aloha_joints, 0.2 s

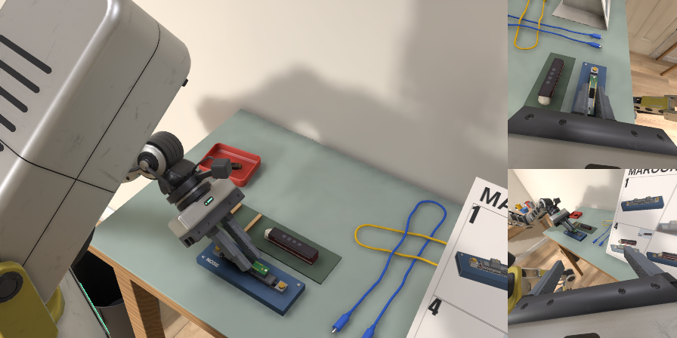R joints -10 48 50 127 -60 91 -34, 308 -289 199, 40 82 -41, 90 -44 0, 110. L joints 13 50 -21 132 -101 64 -25, 361 102 44, 25 -75 -61, -95 -31 0, 14. Torso joints 305. Base. Camera 71 -372 759, 40 61 -69, 82 -57 -3
[0.235, 0.876, -0.364, 2.297, -1.763, 1.117, -0.441, 0.12, -0.167, 0.834, 0.871, 2.222, -1.055, 1.592, -0.597, 1.00, 0.305, 0.000, 0.000, 0.000]

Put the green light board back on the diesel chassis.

[0.238, 0.878, -0.366, 2.298, -1.770, 1.120, -0.439, 0.24, -0.166, 0.834, 0.871, 2.222, -1.055, 1.592, -0.597, 1.00, 0.305, 0.000, 0.000, 0.000]
